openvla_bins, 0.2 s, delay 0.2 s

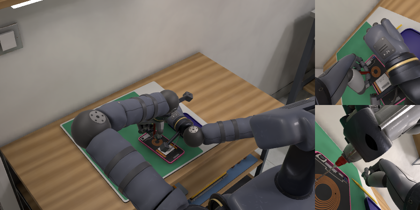R 4 24 1428, -27 -1 96, -50 -85 -15, 0, tips 35 65 102, 21 42 64, 5 40 64, -10 38 59, -22 38 55. L -14 115 1310, 4 87 50, 61 37 -70, 0, tips 18 -36 106, 19 -57 108, 6 -45 63, -10 -43 56, -22 -42 51. Base. Camera 1796, 2 -75 -66

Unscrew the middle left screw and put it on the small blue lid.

128 128 128 128 128 128 0 128 128 128 128 128 128 128 128 128 128 128 128 128 128 128 129 128 128 129 109 112 0 128 128 128 128 128 128 128 128 128 128 128 128 128 128 128 128 128 128
